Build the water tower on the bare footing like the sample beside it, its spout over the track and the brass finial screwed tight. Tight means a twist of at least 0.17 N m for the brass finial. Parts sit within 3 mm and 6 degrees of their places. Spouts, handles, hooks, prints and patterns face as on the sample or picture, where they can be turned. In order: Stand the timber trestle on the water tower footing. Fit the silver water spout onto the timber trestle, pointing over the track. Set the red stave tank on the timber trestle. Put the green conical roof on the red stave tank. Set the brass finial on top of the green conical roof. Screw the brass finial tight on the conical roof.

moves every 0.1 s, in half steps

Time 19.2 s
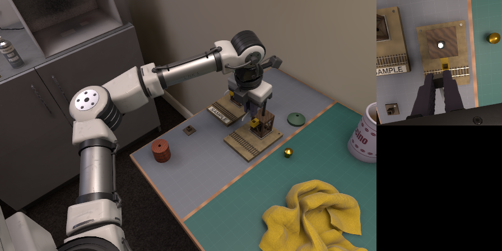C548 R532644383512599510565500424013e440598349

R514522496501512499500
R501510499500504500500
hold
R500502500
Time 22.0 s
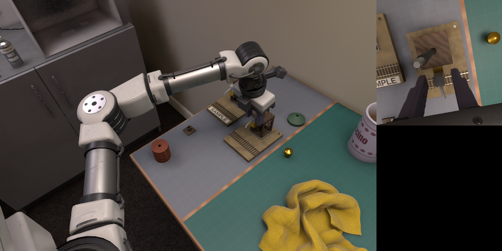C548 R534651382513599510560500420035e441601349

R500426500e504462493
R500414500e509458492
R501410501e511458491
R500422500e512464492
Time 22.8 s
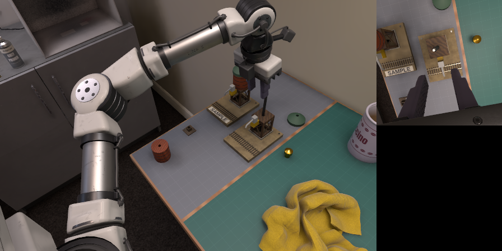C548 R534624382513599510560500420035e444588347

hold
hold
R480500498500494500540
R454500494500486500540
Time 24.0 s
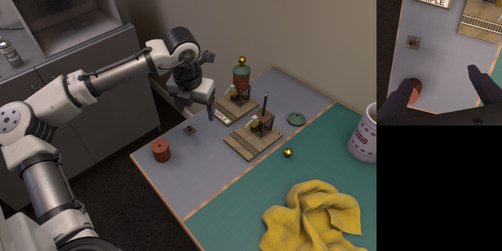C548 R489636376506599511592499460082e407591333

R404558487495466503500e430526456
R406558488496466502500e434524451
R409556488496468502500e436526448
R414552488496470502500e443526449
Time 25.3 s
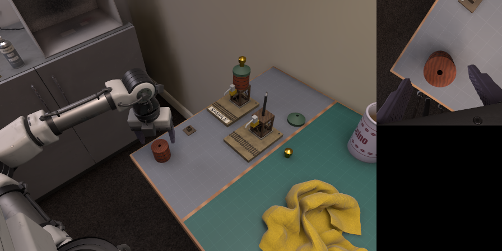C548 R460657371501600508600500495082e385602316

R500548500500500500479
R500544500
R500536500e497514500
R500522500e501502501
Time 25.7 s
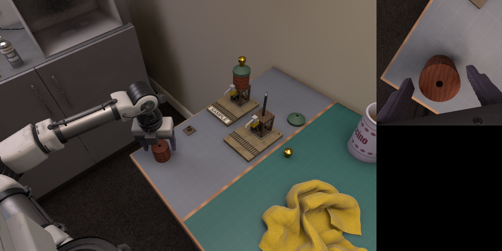C548 R460666371501600508600500495071e385607317

hold
hold
hold
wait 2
R500500500500500500497
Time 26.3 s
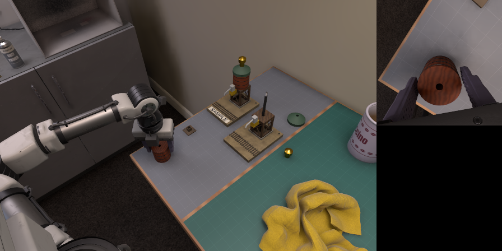C548 R460667371501600508600500495061e385607317

hold
hold
R500500500500500500497
hold
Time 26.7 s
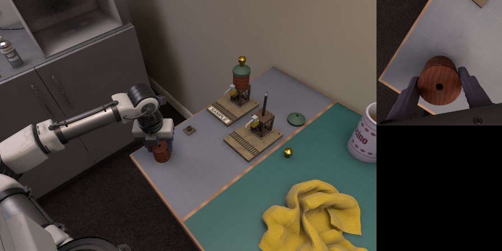C548 R460667371501600508600500495055e385607317

R500500500500500500497
hold
R500500500500500500497
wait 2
R503490500
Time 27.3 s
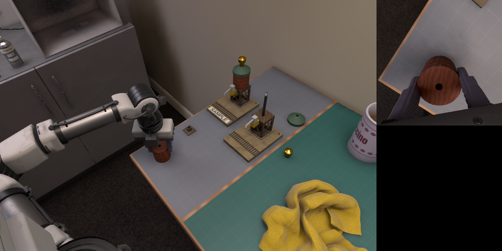C548 R460667371501600508600500495053e385607317

R504474501
R519456503
R544440507500504500500
R564434512e546464544
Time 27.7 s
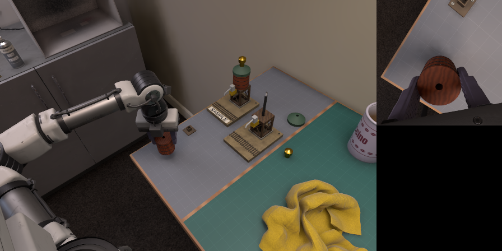C548 R467656373501600508600500493053e388603320

R575432516500504500500e556458548
R576432517500506500500e561460546
R577432516500506500500e563462543
R576434514500506500500e566464540
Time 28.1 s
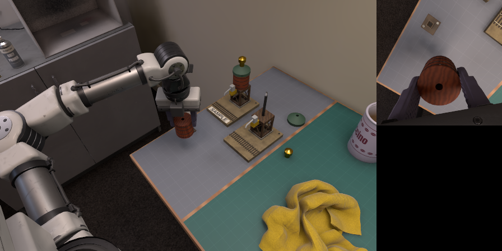C548 R483642376501600508599500489053e401594330

R576432514e567466536
R576432514500504500500e570466533
R577434516500506500500e575466530
R579438517500506500500e579464525
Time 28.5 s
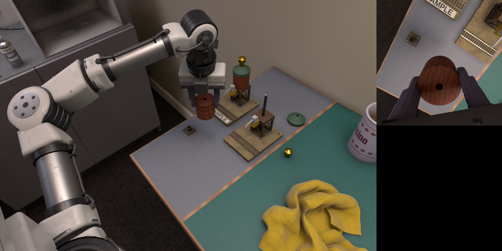C548 R498629379501600508599500486053e417586338

R582440517501506499500
R586448518501506499500
R590458519500504500500
R596470519500504500500e599486516
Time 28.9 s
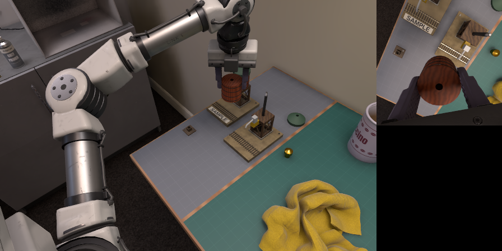C548 R516618383501600507598500482053e436582343

R599482519503506500500e601488510
R597494520503506500500e601496507
R592504520500504500500e598506504
R570516515500504500500e571512502
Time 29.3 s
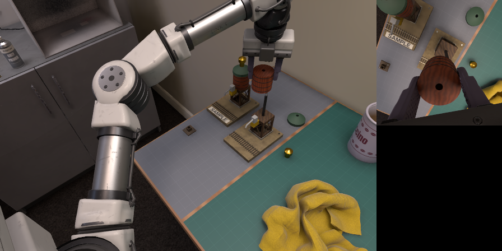C548 R537615388501600507598501479053e459581345

R536530508e531516504
R509528505501500499500
R499514501
hold
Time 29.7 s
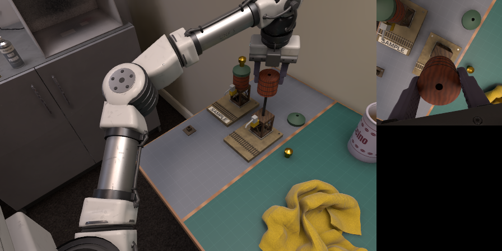C548 R542620389501600508597500478053e462583346

hold
hold
R500502500
R500506500
R500510500
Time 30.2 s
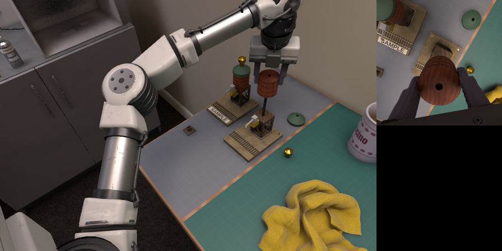C548 R542621389502600508597500478053e462583346

R500510500
R500510500
R500510500
R500510500
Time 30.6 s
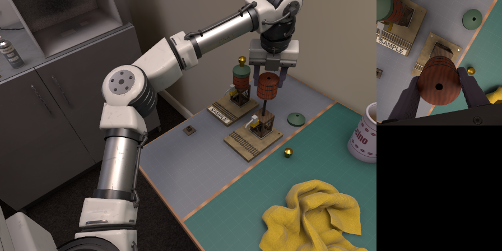C548 R542623389502600508597500478053e462585346

R500510500
R500510500
R500510500
R500508500
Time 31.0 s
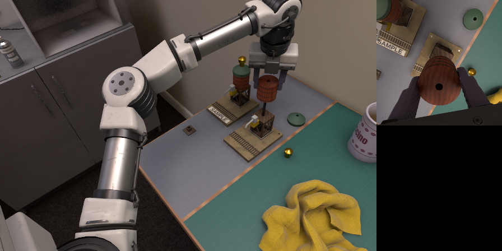C548 R542626389502600508597500478053e461586347

hold
hold
hold
R500514500
R500532500e492510503
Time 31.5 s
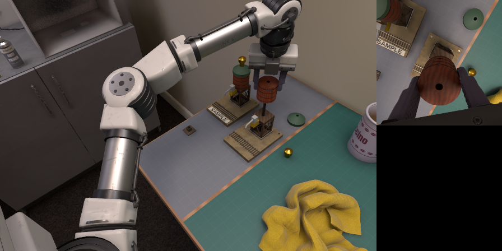C548 R542627389502600508597500478053e461587347

R500548500e492516506
R500556500e491522508
R500556500
R500548500
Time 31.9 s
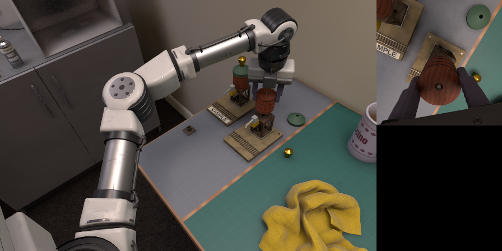C548 R542638389501600508597500478053e459591349

R500534500
R500522500
R500514500
R500512500
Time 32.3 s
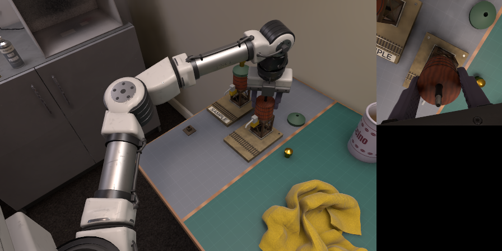C548 R542644389502600508597500478053e458594349

R500508500
hold
hold
R500502500500500500522
hold
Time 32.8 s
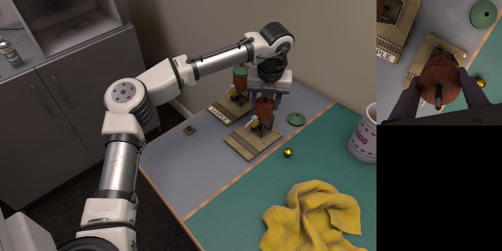C548 R542645389502600508597500478053e458595349

hold
hold
hold
hold
R500488500
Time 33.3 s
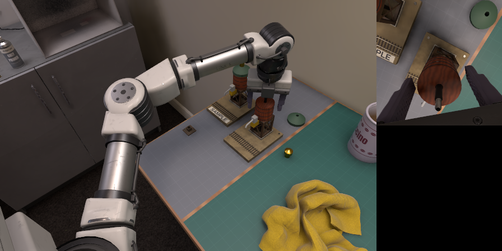C548 R542645389502600508597500478075e458595350

R500468500
R500442500e508468491
R500418500e512456487
R500416500e515458486
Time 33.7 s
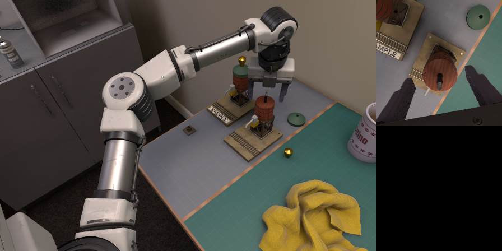C548 R542633389502600508597500478075e459589348

R501436499
R500462500
hold
R500496500
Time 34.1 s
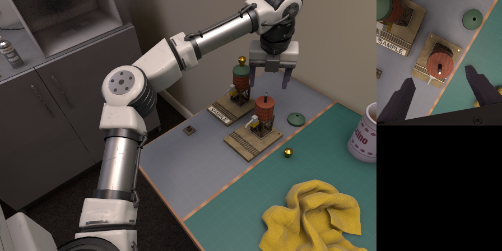C548 R542624389502600508597500478075e461585346

hold
hold
R520502507503500500507
R543502515
R571510523504500498500
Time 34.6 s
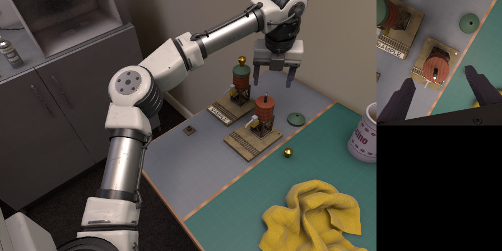C548 R546624390502600509597500477075e467586346

R587522529507500498500e596514486
R584548527507500498500e588524485
R571574523507500498500e567540491
R555594522507500498500e547548496
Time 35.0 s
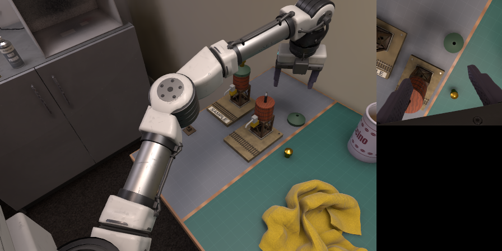C548 R562631395502599512597500478082e485591344

R545602519510500498500e531548501
R538602515e525550499
R535596512507500498500
R526576510
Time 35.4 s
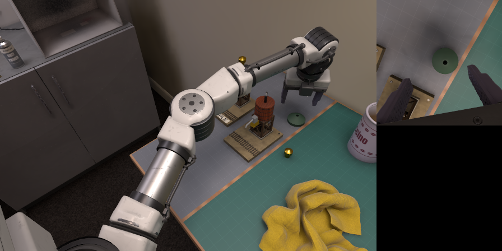C548 R572655399503598518597501478082e492602343

R517552505504500498500
R507524504
hold
hold
hold
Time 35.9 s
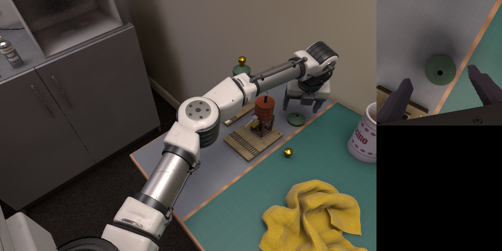C548 R574662400504598520597501478082e494606343

R500514500
R500530500
R500542500
R500546500500500500483
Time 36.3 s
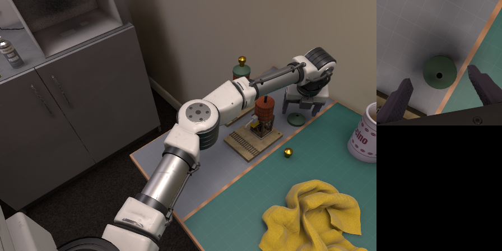C548 R574666400504598520597501478082e494609343

R500542500
R500532500e497512500
R500518500e500504500
Re499498501
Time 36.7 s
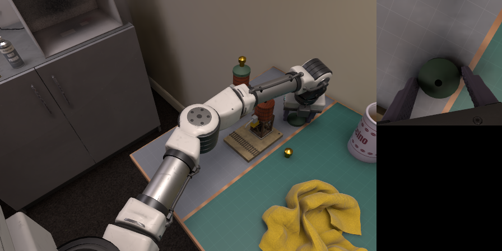C548 R574675400504598520597501478065e494612343

hold
R500500500
hold
hold
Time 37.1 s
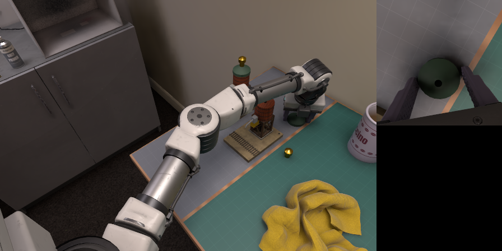C548 R574675400504598520597501478065e494612343

hold
R500500500500500500497
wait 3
R500500500500500500497
hold
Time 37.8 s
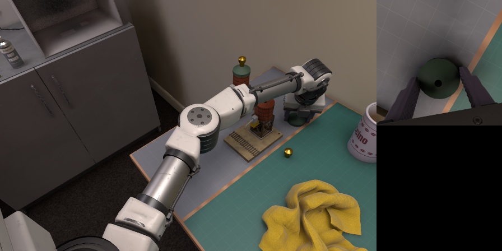C548 R574675400504598520597501478059e494612343

R500500500500500500497
hold
R500488500
R500470500
R497442497
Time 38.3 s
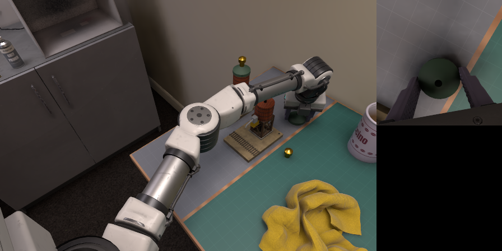C548 R574672400504598520597501478057e494610343

R493416496
R490398496e490444496
R489392498
R487392496
